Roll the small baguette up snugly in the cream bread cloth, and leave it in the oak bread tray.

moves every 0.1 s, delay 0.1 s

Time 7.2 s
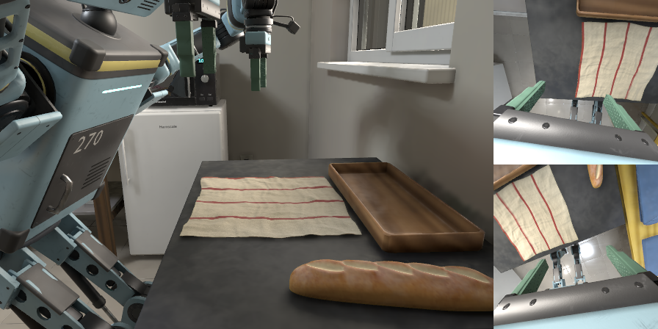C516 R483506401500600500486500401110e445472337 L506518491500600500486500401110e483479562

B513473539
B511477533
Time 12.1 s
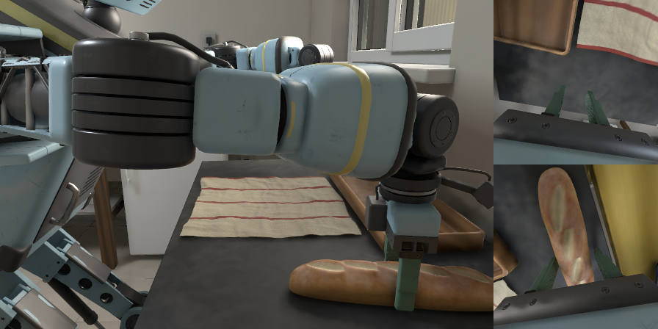C516 R547575358500600500485500401067e478509326 L544554507500600500400500501038e483502554

R500500500500500500497
hold
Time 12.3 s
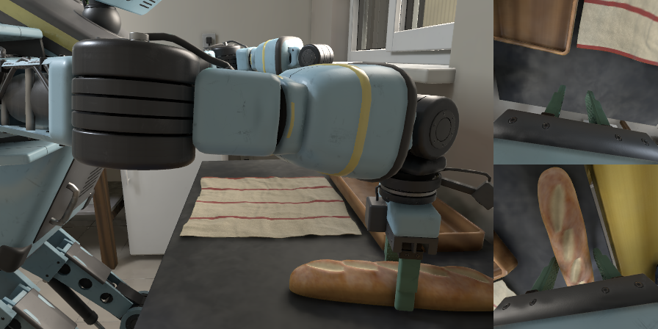C516 R547575358500600500485500401064e478509326 L544554507500600500400500501038e483502554

R500500500500500500497
hold
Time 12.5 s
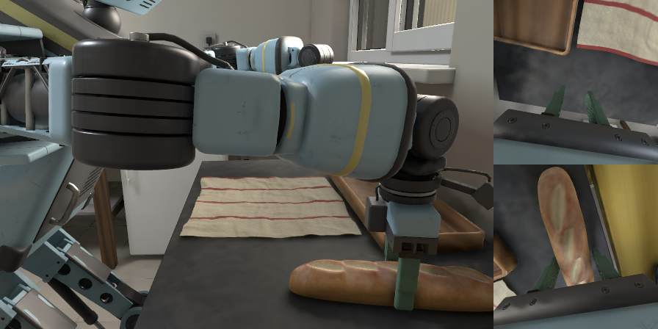C516 R547575358500600500485500401061e478509326 L544554507500600500400500501038e483502554

R500499500500500500497
hold
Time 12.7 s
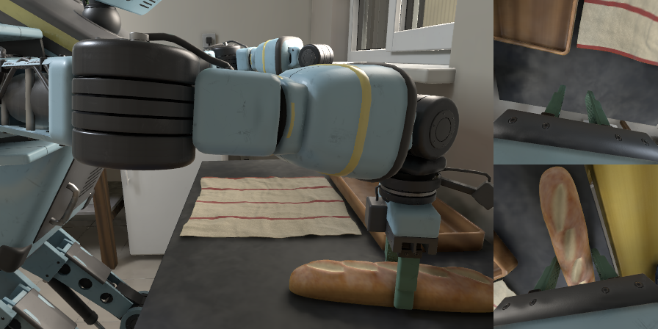C516 R547575358500600500485500401058e478509326 L544554507500600500400500501038e483502554

R500500500500500500497
hold
hold
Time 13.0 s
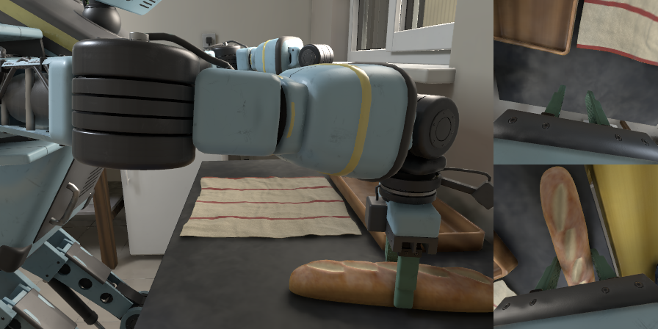C516 R547575358500600500485500401055e478509326 L544554507500600500400500501038e483502554

R500494500
R500488501
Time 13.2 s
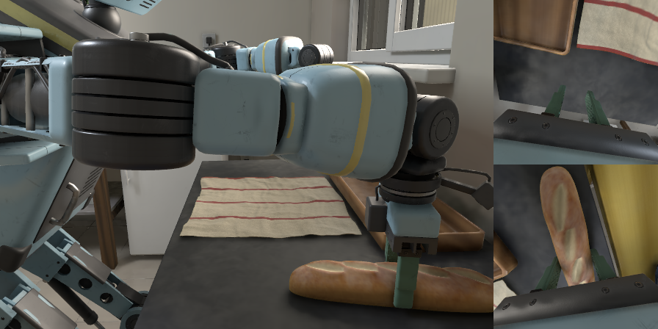C516 R547575358500600500485500401055e478509326 L544554507500600500400500501038e483502554

R499481502
R498476505500502500500
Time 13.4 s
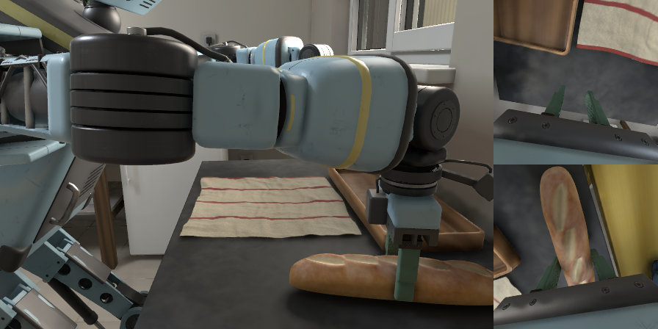C516 R547572358500600500485500401055e477508326 L544554507500600500400500501038e483502554

R496476512500506500500
R493480519500509500500e501487503 Le501500500
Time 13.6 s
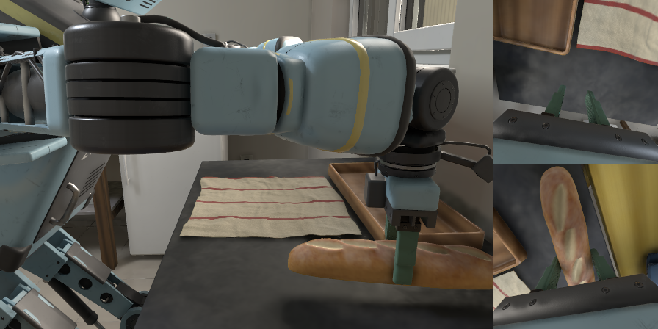C516 R547566359500600500482500402055e477506326 L544554507500600500400500501038e483502554

R490488527500513500500
R488495534500516501500
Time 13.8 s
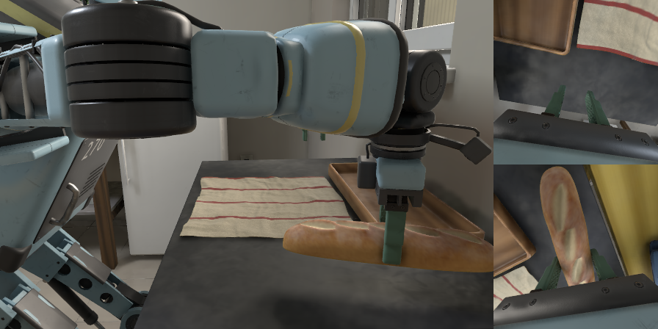C516 R545563364501600500474500403055e477503326 L544555507500600500400500501038e483502554

R487500537500517501500
R487502538500518500500
